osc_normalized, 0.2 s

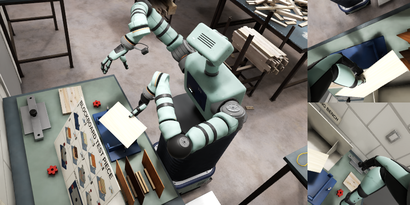R 518 -113 1155, 0 0 -100, 100 0 0, 81, tips 13 -10 103, 18 89 104, 3 90 105. L 495 43 1010, 88 34 -34, 18 43 89, 0, tips 11 -34 104, 19 -43 106, 3 -46 105. Base. Camera 770 630 1830, -36 -57 -74, -91 40 14

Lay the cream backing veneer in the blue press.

[0.000, -0.003, 0.000, 0.000, 0.000, 0.000, -1.00, 0.000, 0.000, 0.000, 0.000, 0.000, 0.000, 0.000, 0.000, 0.000, -0.006, -0.196, -0.244, 0.285, 0.010, -0.359, 1.00, 0.000, 0.000, 0.000, -0.005, 0.010, -0.006, 0.000, 0.000, 0.000, 0.000, 0.000, 0.000]
